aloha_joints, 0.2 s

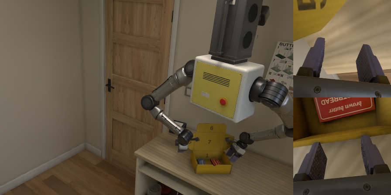R joints 52 12 -119 80 86 -41 -76, 280 14 81, -37 29 -88, 60 80 0, 56. L joints -28 43 -67 117 -37 -92 44, 35 265 124, 35 46 -82, -50 -65 -57, 52. Torso joints 761. Base. Camera -1137 -660 1076, 62 69 -38, 76 -65 6
[-0.481, 0.759, -1.162, 2.042, -0.653, -1.611, 0.775, 0.55, 0.912, 0.214, -2.071, 1.402, 1.495, -0.715, -1.320, 0.60, 0.761, 0.000, 0.000, 0.000]

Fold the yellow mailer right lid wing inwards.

[-0.461, 0.739, -1.154, 2.048, -0.640, -1.625, 0.744, 0.55, 0.907, 0.203, -2.082, 1.387, 1.468, -0.708, -1.297, 0.60, 0.760, 0.000, 0.000, 0.000]
